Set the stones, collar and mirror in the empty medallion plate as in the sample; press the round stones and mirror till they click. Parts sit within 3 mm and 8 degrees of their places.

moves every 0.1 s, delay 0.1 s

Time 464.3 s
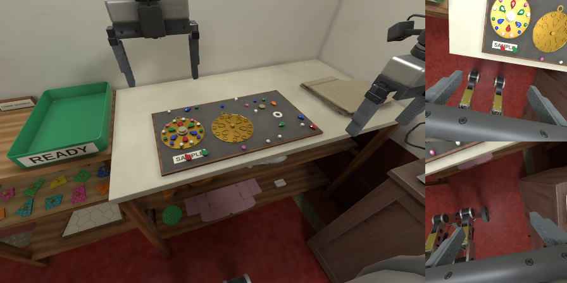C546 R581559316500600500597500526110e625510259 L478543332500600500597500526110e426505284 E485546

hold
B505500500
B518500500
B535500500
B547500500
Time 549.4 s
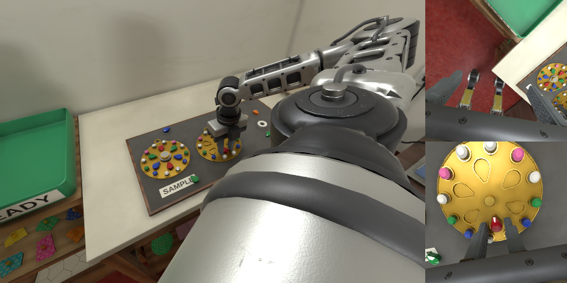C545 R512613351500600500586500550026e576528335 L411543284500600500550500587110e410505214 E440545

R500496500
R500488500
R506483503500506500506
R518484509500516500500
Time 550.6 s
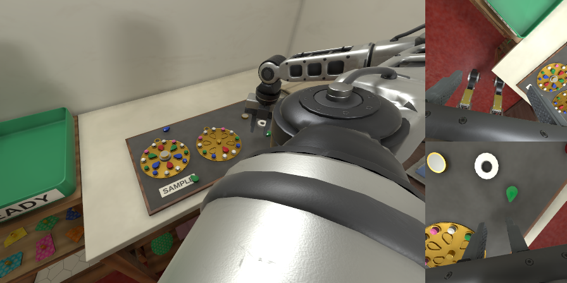C545 R543606367500600500592500461032e590526319 L412543284500600500550500587110e410505214 E440545

R527508514500523500500
R516510508500513500500
R507509503500506500500
hold
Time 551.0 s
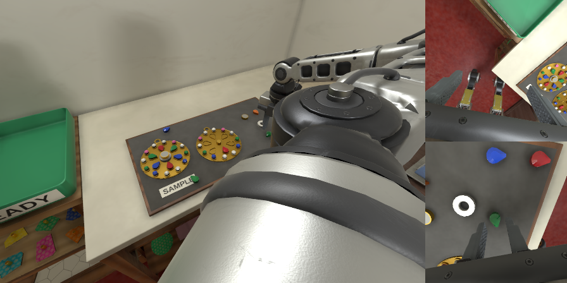C545 R553610372500600500577500436032e590526318 L411543284500600500550500587110e410505214 E440545

R500501501
hold
hold
R499505501
R499510501
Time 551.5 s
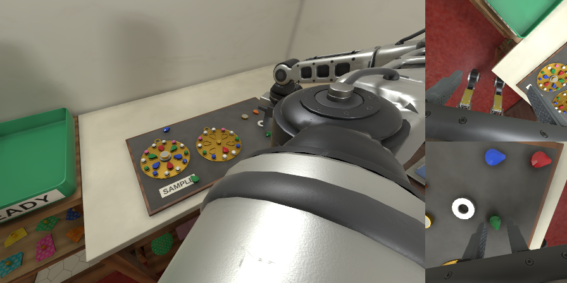C545 R553610373500600500577500436032e590526318 L411543284500600500550500587110e410505214 E440545

R499509501
R500506501
hold
R500501500
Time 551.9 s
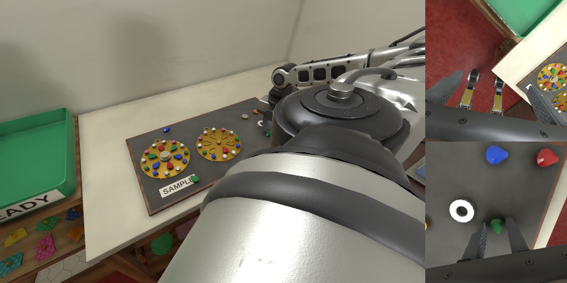C545 R553613373500600500577500436032e589526320 L411543284500600500550500587110e410505214 E440545

hold
R500500500500500500468
hold
hold
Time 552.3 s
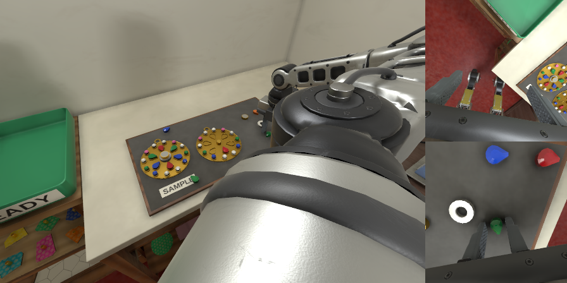C545 R553614373500600500577500436018e589526320 L411543284500600500550500587110e410505214 E440545

hold
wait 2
R500492500
R498483499500497500500
R488478497500486500500e502500497
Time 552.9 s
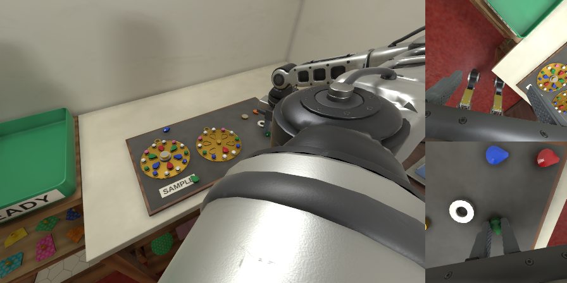C545 R553611373500600500577500436017e590526319 L411543284500600500550500587110e410505214 E440545

R477479495500474500500
R467487494500463500500
R462496491500457499500
R459500491500454500500e486504519
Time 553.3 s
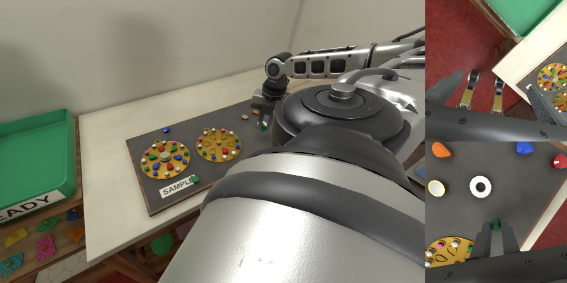C545 R542605371500600500597500474017e588526322 L411544284500600500550500587110e410505214 E440545

R459500492500454500500e486506519
R460500491500454500500e485505519
R459500491500454501500e483503520
R459501491500454501500e478505522
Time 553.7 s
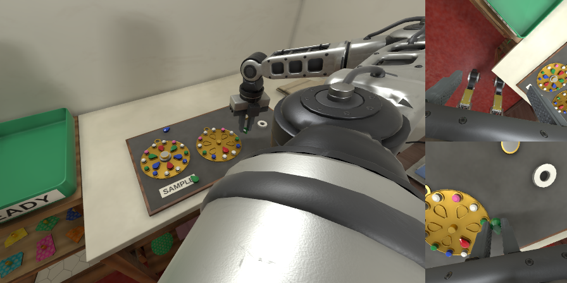C545 R527604367500600500595500532017e583527328 L412543284500600500550500587110e410505214 E440545

R459500492500454500500e477505522
R460500492500454500500
R460500492500455500500
R464503492500459500500
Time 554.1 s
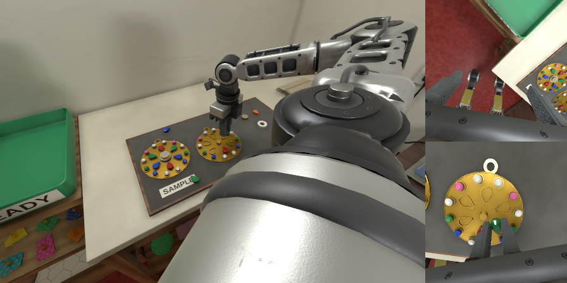C545 R507605363500600500546500589017e571530339 L411543284500600500550500587110e410505214 E440545

R469507493500465500500
R480510495500476500500
R489510498500487501500
R496507499
